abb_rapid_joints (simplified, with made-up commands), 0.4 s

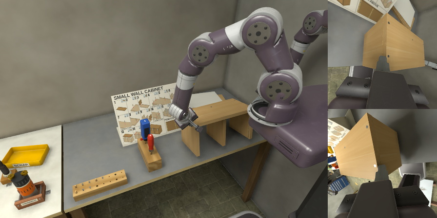R joints 7 28 72 73 90 33 -85, 398 -108 1017, 18 52 -83, -12 -83 -55, 0. L joints 40 31 74 64 77 42 -106, 393 276 1018, 41 -51 -75, -1 -83 56, 0. Torso joints 964. Base. Camera -299 679 1659, 77 -29 -57, -36 -93 -2
T_ROB_R: MoveAbsJ [7.2,27.6,71.7,72.8,90.0,32.8,-85.3], v10, fine, tool0;
T_ROB_R: g_MoveTo 0.0;
T_ROB_L: MoveAbsJ [40.2,30.8,74.5,64.0,77.0,42.5,-106.1], v10, fine, tool0;
T_ROB_L: g_MoveTo 0.0;
Set_torso [963.5];
Set_base [0.0,0.0,0.0];

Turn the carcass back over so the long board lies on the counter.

T_ROB_R: MoveAbsJ [5.8,32.4,53.3,81.7,69.5,35.2,-58.5], v200, fine, tool0;
T_ROB_L: MoveAbsJ [35.8,29.0,63.2,72.1,63.0,42.3,-83.4], v150, fine, tool0;
Set_base [-0.2,0.0,0.0];
